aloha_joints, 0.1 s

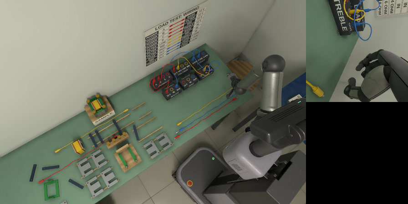R joints 138 33 -23 129 14 55 -50, 370 -429 87, -6 -55 -83, 95 -28 12, 10, tips 15 23 91, 14 56 91, 5 37 62, -8 34 55. Torso joints 796. Base. Camera 224 442 1329, 28 -28 -92, -68 -73 1
[2.414, 0.577, -0.409, 2.252, 0.245, 0.956, -0.869, 0.13, 0.015, 0.023, 0.091, 0.014, 0.056, 0.091, 0.005, 0.037, 0.062, -0.008, 0.034, 0.055, 0.796, 0.000, 0.000, 0.000]

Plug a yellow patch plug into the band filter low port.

[2.201, 0.546, -0.349, 2.248, 0.245, 1.125, -0.926, 0.13, 0.015, 0.023, 0.091, 0.014, 0.056, 0.091, 0.005, 0.037, 0.062, -0.008, 0.034, 0.055, 0.796, 0.000, 0.000, 0.000]
